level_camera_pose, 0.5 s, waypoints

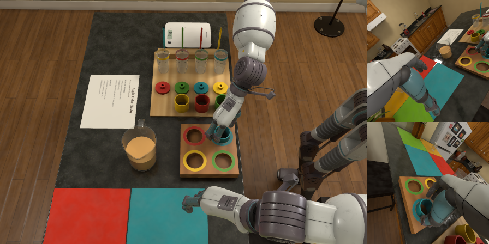R 156 1047 632, -2 100 1, -71 -1 -71, 65, tips 21 15 153, 30 101 155, 6 101 154. L 93 829 252, 1 100 1, 90 0 -43, 119, tips 21 14 152, 30 -130 154, 6 -130 154. Base. Camera 1125, 1 84 54, 100 -1 0
R539762408498600501429499429065t500500500i500500500m500500500 L523707313501600501590500457119t500500500i500500500m500500500 B500500500

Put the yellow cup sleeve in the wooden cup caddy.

R504758443499600500429500429068t500499500i500502500m500502500
